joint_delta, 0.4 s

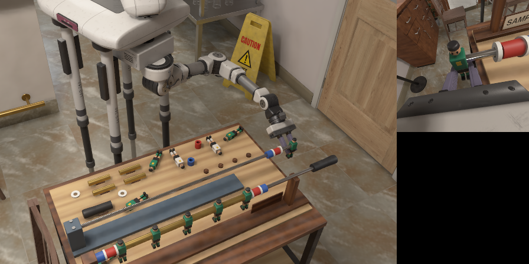R joints -91 79 91 108 95 34 6, 802 215 89, 80 -30 -52, -35 -94 0, 25. Torso joints 586. Base. Camera 1338 -1047 1371, -47 57 -68, 75 66 4

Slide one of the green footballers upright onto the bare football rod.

R498506510552572503407514 B500500500
